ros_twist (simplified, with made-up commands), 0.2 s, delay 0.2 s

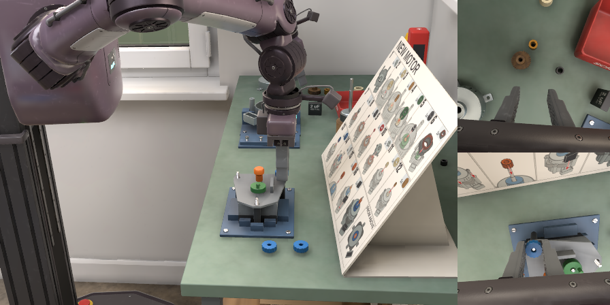R 463 -223 68, 0 0 -100, -16 -99 0, 23. L 567 331 58, 29 6 -96, 22 -98 1, 40. Base. Camera 363 -1192 571, 0 90 -43, 100 -2 -4

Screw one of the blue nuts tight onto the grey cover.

right_twist: {linear: {x: 0.000, y: 0.000, z: 0.000}, angular: {x: 0.00, y: 0.00, z: -2.26}}
right_gripper: {position: 0.000}
left_twist: {linear: {x: 0.000, y: 0.000, z: 0.000}, angular: {x: 0.00, y: 0.00, z: 0.00}}
left_gripper: {position: 0.040}
cmd_vel: {linear: {x: 0.000, y: 0.000}, angular: {z: 0.00}}
